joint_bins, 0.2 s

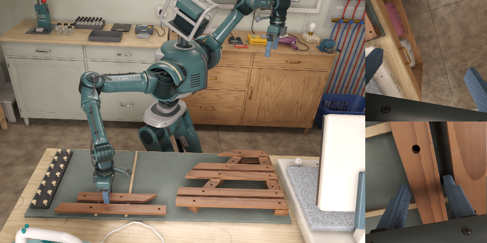R joints 73 128 -102 93 100 -64 113, 86 -667 37, 0 0 -100, 49 -87 0, 46. L joints 152 19 -122 76 -35 101 -135, 414 117 451, 1 0 -100, 0 100 0, 110. Torso joints 410. Base. Camera 708 -1306 952, -38 75 -55, 87 48 5

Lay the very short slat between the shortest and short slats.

128 128 128 128 128 128 128 83 128 128 128 128 128 128 128 255 128 128 128 128
